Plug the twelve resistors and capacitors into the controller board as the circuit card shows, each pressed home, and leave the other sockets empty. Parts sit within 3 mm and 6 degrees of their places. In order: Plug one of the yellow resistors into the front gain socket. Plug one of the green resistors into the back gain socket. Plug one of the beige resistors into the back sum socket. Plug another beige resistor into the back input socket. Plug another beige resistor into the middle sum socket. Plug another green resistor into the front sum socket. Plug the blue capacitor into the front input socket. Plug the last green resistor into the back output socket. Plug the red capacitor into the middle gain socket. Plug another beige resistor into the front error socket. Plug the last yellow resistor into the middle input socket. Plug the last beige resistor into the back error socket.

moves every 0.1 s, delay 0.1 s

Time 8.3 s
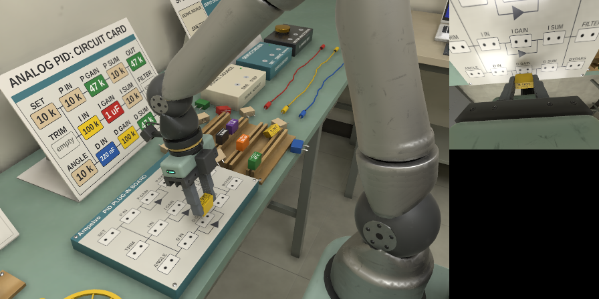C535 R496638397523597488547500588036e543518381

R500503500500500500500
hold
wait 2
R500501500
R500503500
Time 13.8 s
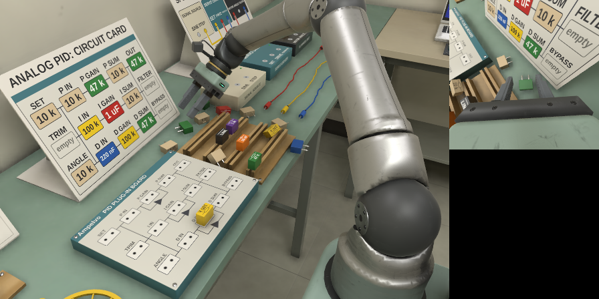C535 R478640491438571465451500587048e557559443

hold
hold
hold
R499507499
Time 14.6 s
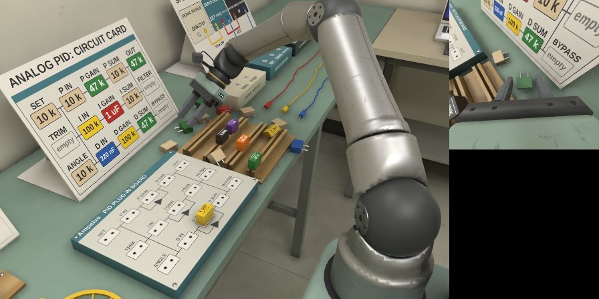C535 R477648491438570465451500587048e557563445

R500507500
R500503500
hold
R500500500500500500460
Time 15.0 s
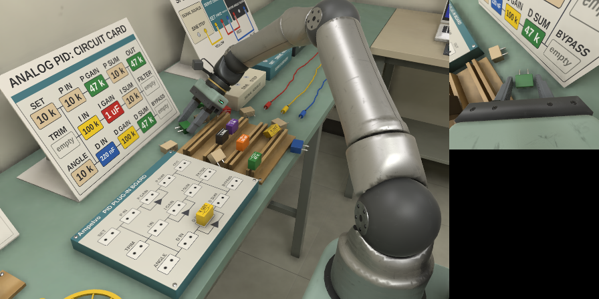C535 R477651491438570465451500587048e557564446

R500500500500500500460
R500500500500500500460
R500501500500500500490
R500500500500500500490
R500500500500500499490
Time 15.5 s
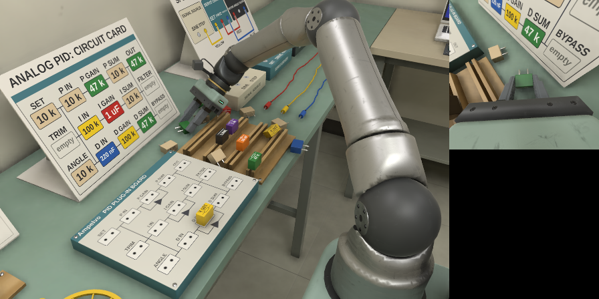C535 R477651491438570465451500587036e557564446

hold
R500501500500500500500
hold
hold
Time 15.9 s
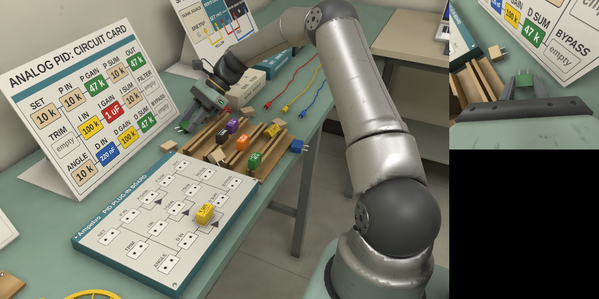C535 R478651491438571465451500587036e556564446

hold
R500492498500501499500
R499483493499501495500
R496475477496504485500
R494473460493508475500
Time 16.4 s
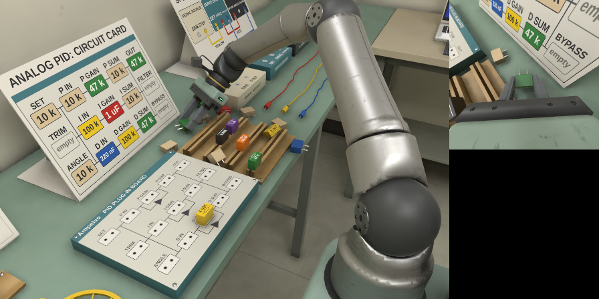C535 R477646488442574465453505588036e553557441

R493474449493510468500
R492480445494512464500
R491485442496513463500
R492488442498514462500
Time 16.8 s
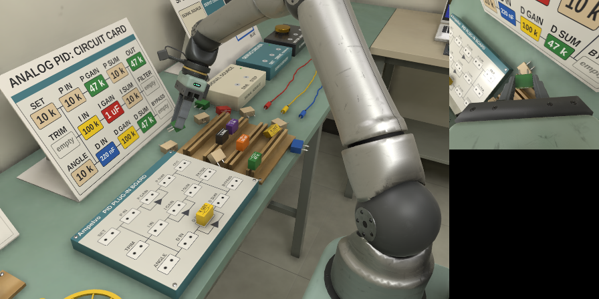C535 R473636466477590463478532592036e536541422

R492490443500515462500
R492493442502514462500
R492495441504514463500
R491498442506514463500
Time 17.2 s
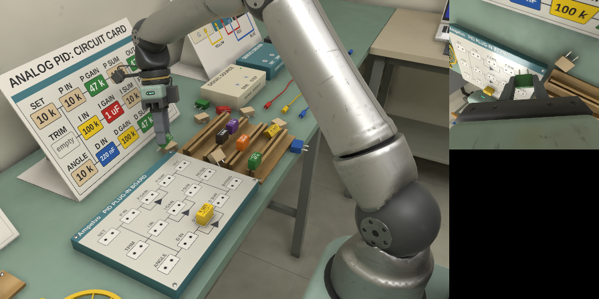C535 R470632440521591464518532593036e518541406

R492503445508512464500
R493508451508510468500
R495510465506507478500
R497512481504504488500
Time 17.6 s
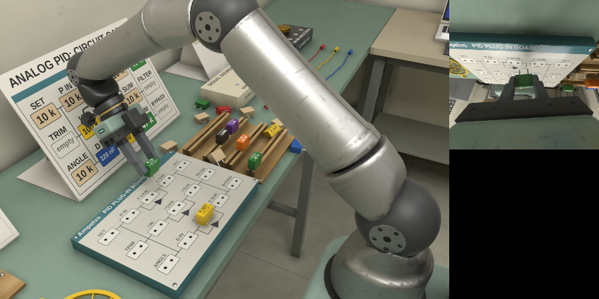C535 R466634417558574467545505589036e501550397

R499510491501502495500
R500506497
R500503500
R500503500
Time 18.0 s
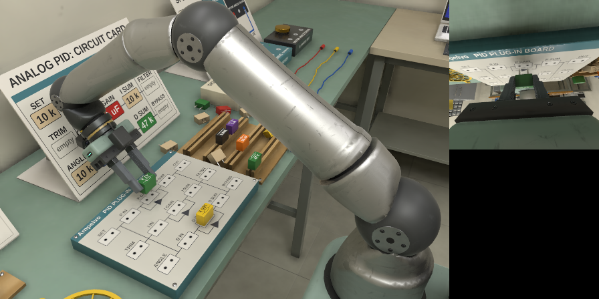C535 R466637414562571466547500588036e499552396

hold
hold
hold
R500501500
R500503500501500500500
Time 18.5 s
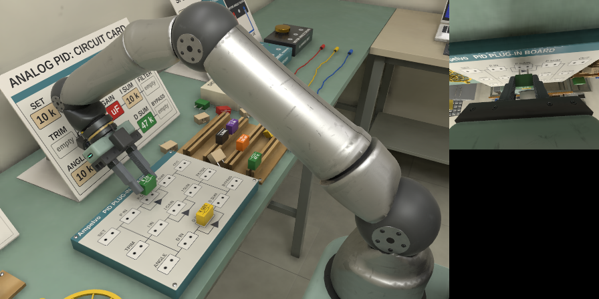C535 R466638414562571466547500588036e499552396

R500505500
R500506500
R500506500
R500505500
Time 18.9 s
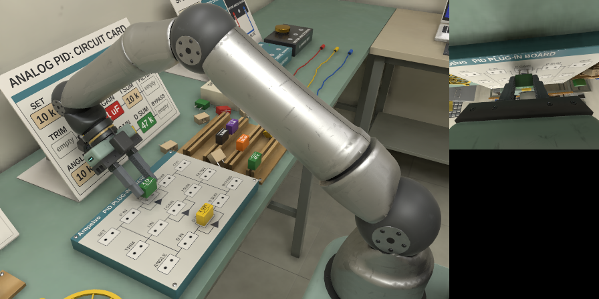C535 R466640414562571467547499588036e498553396

R500505500
R500507500
R500507500
R500507500
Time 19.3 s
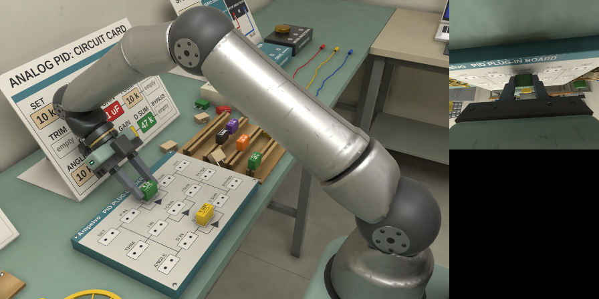C535 R466642414562571467547500588036e498554397

R500509500
R500510500
R500508500
hold
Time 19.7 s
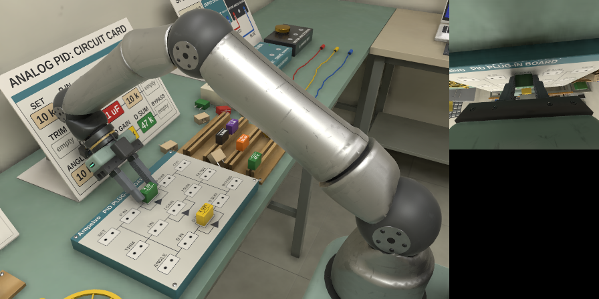C535 R466643414563570467547500588036e497555397

hold
R500503500
R500499500
R500498500
hold
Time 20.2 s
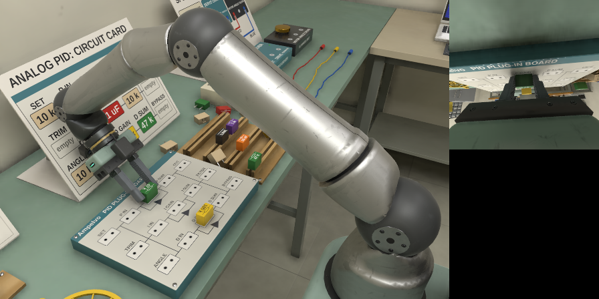C535 R466643414562571467547500588036e498555397

hold
R500500500
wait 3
R500500500500500500514
R500500500500500500512
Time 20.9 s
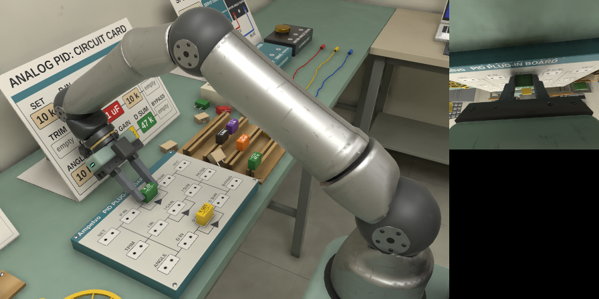C535 R466643414562571467547500588041e497555397

hold
hold
R500497500
R500488500
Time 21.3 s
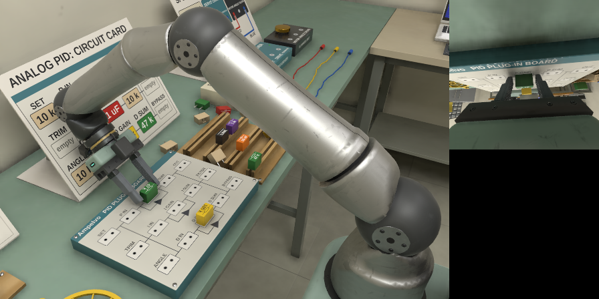C535 R466643414562571467547500588048e498554397

R500477501
R500467503501500501500
R502465510503501503500
R507473525509502508500
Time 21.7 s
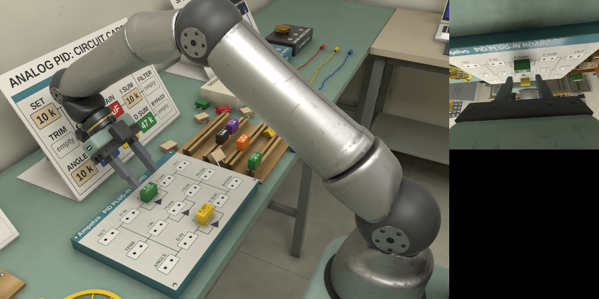C535 R466630416560573468548499588048e502548395

R510483541515503512500
R512491551518504516500
R513497557519505518500
R514499558519506519500
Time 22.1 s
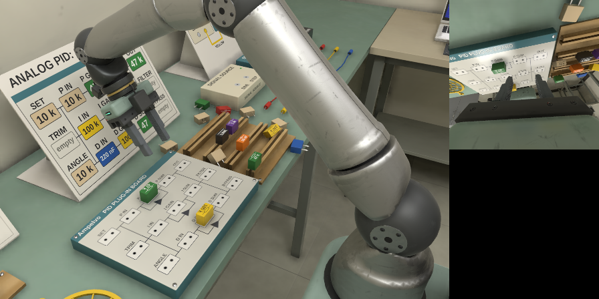C535 R472625437540591487555488583048e514536395

R514502558519506520500
R514504558519506521500
R514506559519506521500
R514508559518506522500
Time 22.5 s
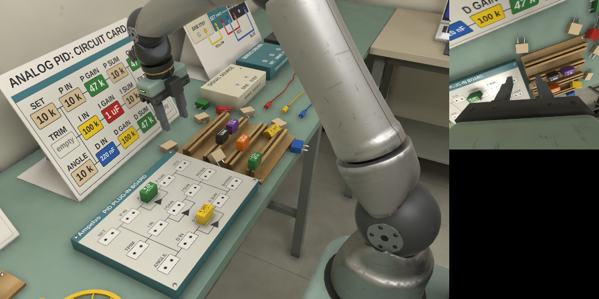C535 R478627464510599512567484573048e526529395

R513511557517506522500
R513512557517506522500
R513515556516505523500
R512518554514505522500
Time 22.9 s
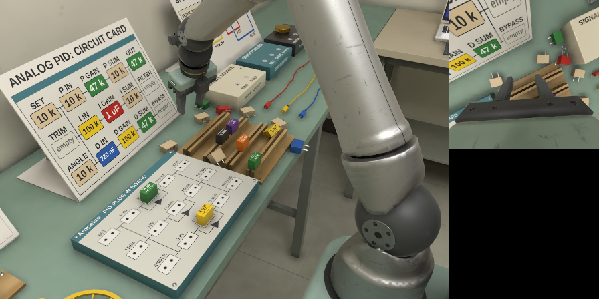C535 R484632489480591537577491563048e535528403

R511520546512504519500
R508520530508503513500
R505516516504502507500
R500511506502500503500
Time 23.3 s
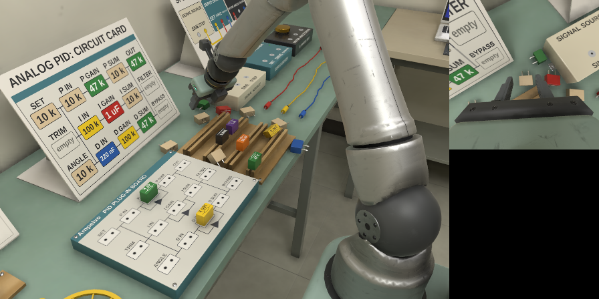C535 R488640503465580549581499558048e545533417

R499507501
hold
hold
hold
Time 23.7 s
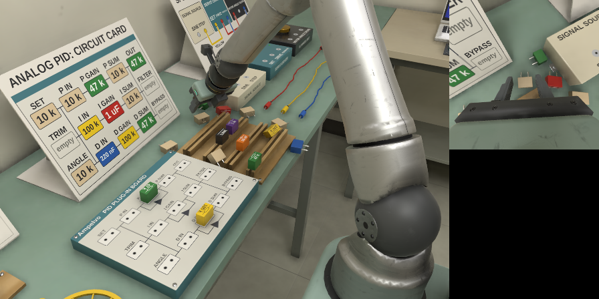C535 R488642504464579550581500559048e545534418

R500507500500500501500
R500514500
R500518500
R499517499
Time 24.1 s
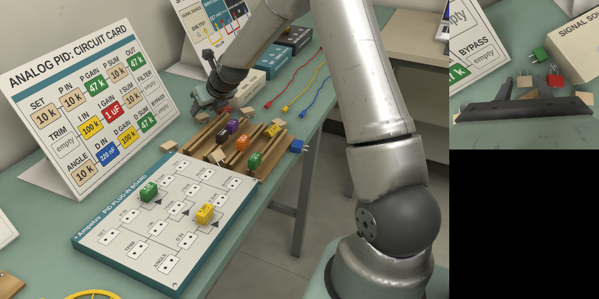C535 R488647504464579550581500559048e545537421

R500513499
R501508500
hold
hold
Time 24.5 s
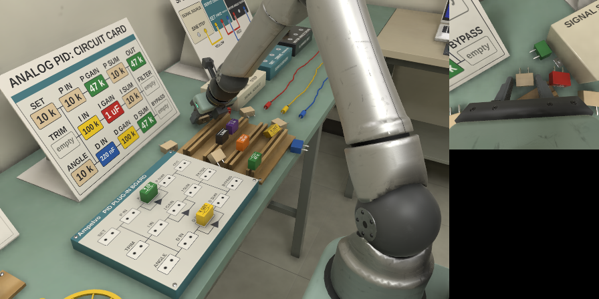C535 R488651503464579550581500559048e545539423

R499500500500500500460
R500500500500500500460
R500501500500500500460
R500501500500500500490
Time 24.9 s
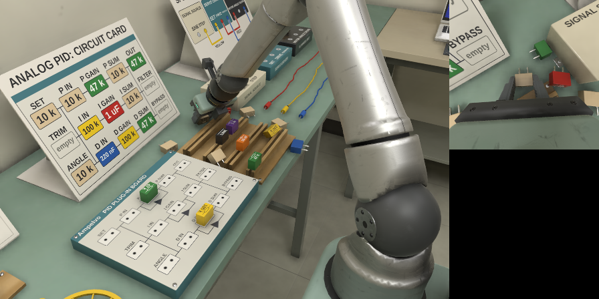C535 R488651503463578550581500559036e545539423

R500501500499500500490
R500501500499500500490
R500501500500500500500
hold
hold
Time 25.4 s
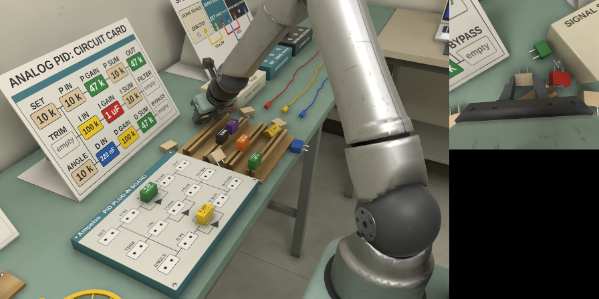C535 R488651503463579550581501559036e545539424

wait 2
R499492498499500499500
R498484494498499497500
R496478482495498491500
R494476470490497484500
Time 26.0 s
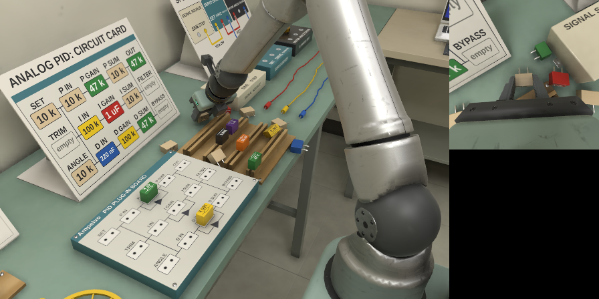C535 R488646501466581547580499560036e541534416

R491476459487496479500e464488457
R491479453484495475500e469495466
R491483448482494472500
R490486445480494471500
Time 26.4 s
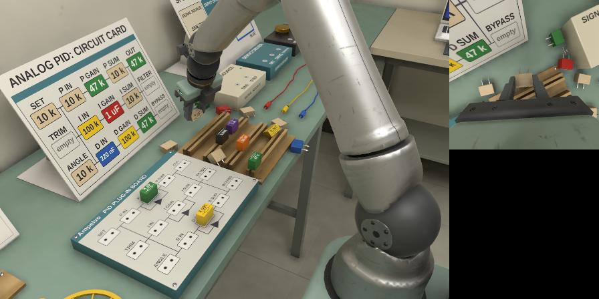C535 R484636482492596526573488567036e527531401

R489489443479494471500
R489491441477493472500
R489494439475493472500
R488497439473493472500
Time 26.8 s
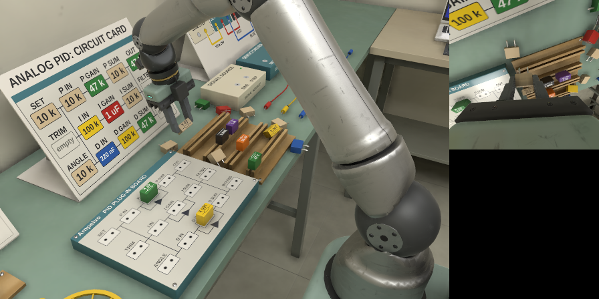C535 R479632457533594495559484579036e514540400

R488502441473494474500
R490506445475495477500
R493509459481497483500
R495512476488499489500
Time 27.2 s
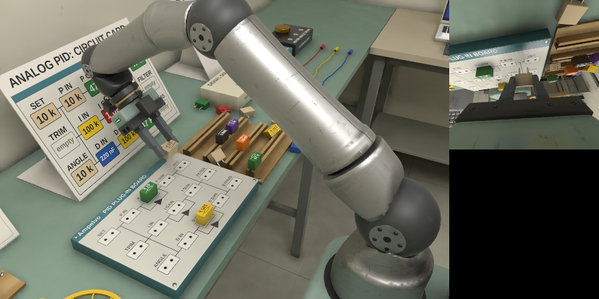C535 R474633432565569468548496588036e500555402

R498511489494500495500
R499508496
R500504499
R500503500
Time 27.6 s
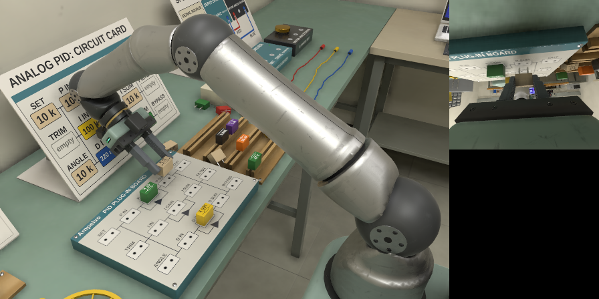C535 R473637428569562463547500588036e498559403

R500502501
R500501501
hold
hold
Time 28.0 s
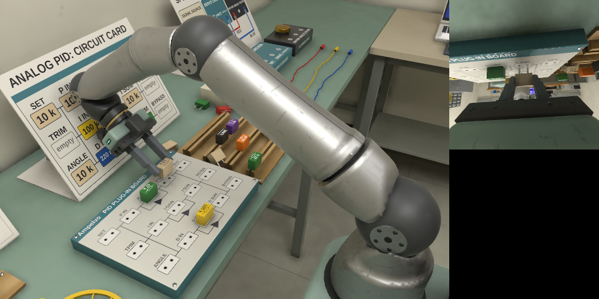C535 R473637428569562463547500588036e498559403

R500501500
R501502500
R501503500499499500500
R501504501
R500506500
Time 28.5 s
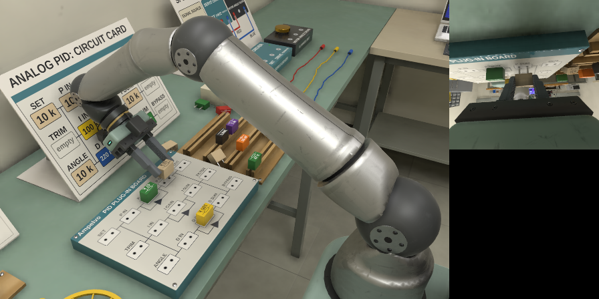C535 R473639428569562463547501588036e497560403

R500506500
R500506500
R500506501
R500507501
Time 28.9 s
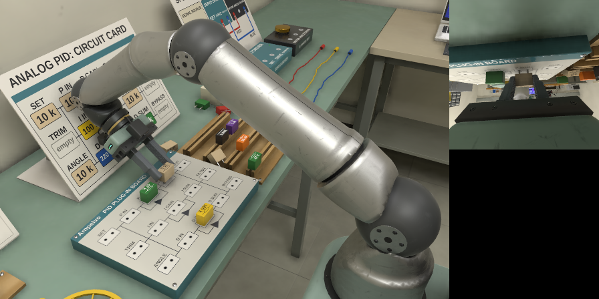C535 R473641428570561462547501588036e497561404

R500507501
R500508501
R500509501
R500510501
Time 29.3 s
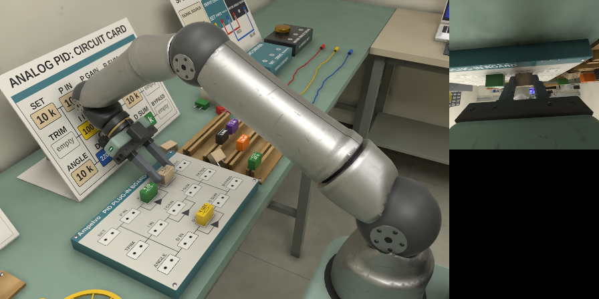C535 R473643428570561462547501588036e496563404

hold
hold
R500503500
R500499500
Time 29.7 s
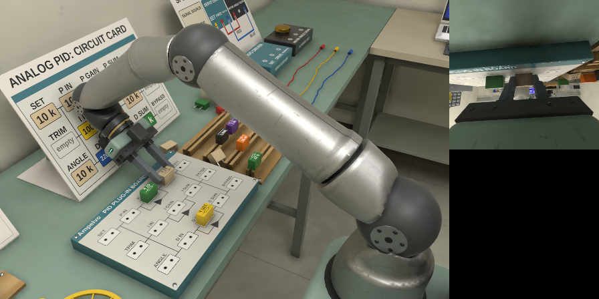C535 R473643428570561462547500588036e496563404

hold
R500498501
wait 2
R500500500500500500500
hold
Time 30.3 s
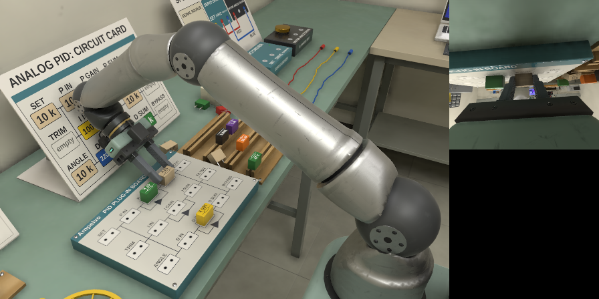C535 R473643428569562462547501588036e497562404

hold
hold
R500500500500500500514
R500500500500500500512
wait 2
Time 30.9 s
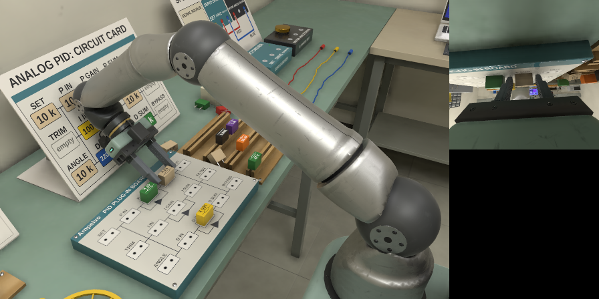C535 R473643428569562462547501588048e497562404

R500497500
R500488500
R500477501
R502469502501500501500
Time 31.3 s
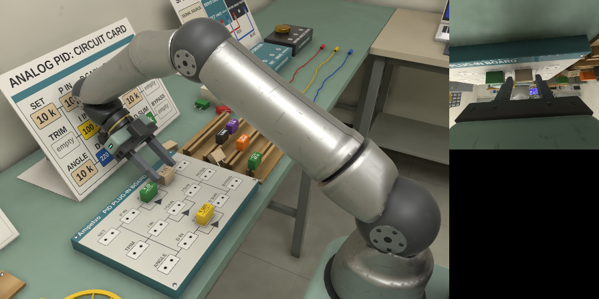C535 R473637428569562463547501588048e498559403

R508469508502501504500
R521477518504504511500
R532487528506506517500
R539495535507508521500
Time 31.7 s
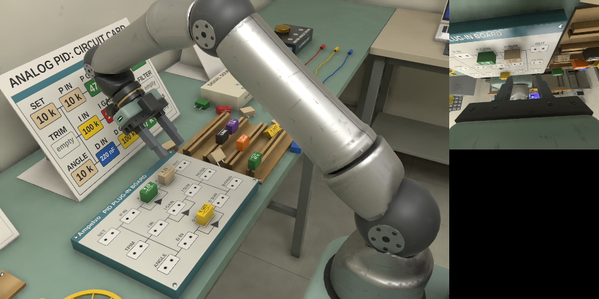C535 R482627436556574464552503586048e510544403

R539503536507509523500
R538510534507508522500
R531515528506507518500
R519518518503505511500
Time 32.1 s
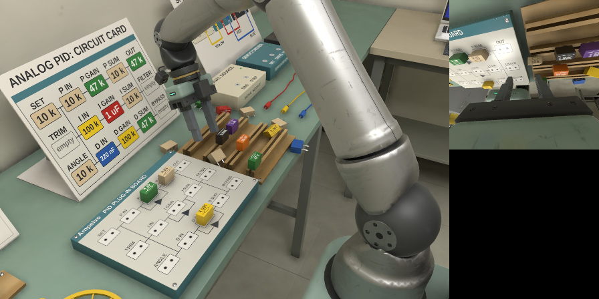C535 R498631450525591467560512579048e528533405

R509517509501502505500
R502512503
R501506500
R500503499
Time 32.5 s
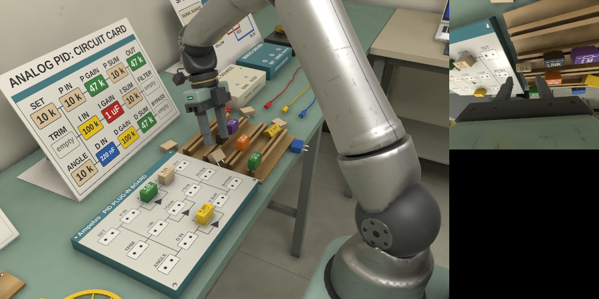C535 R501636452520592467560514578048e529533407

hold
hold
R499506499
R499513498500500499500
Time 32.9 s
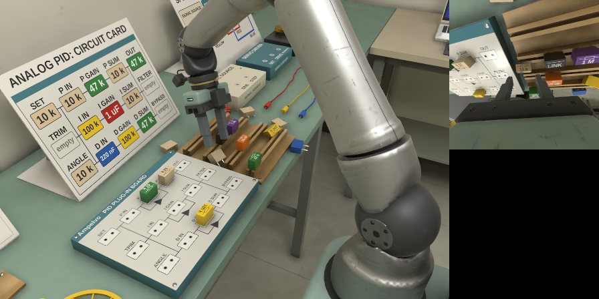C535 R501638452520592467560514578048e529534407

R499517498
R499517498
R499512499
R499507500
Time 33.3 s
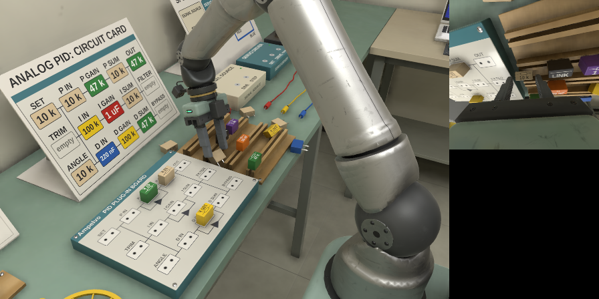C535 R500644451521592467561514578048e527536409

R500503500
hold
R500500500500500500460
R500500500500500500460
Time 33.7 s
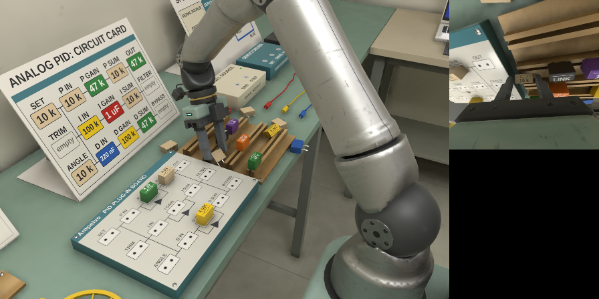C535 R500645451521592467561514578036e526536409

R500501500500500500464
hold
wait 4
R500491499
R498480497501500501500
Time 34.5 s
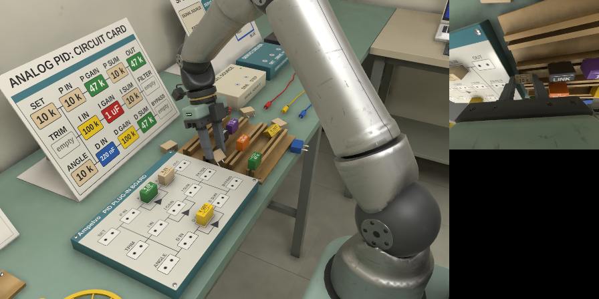C535 R500644451521592467561514578036e527536409

R491467488504500505500
R482460478507499509500
R474462467510498513500
R468469460512498516500
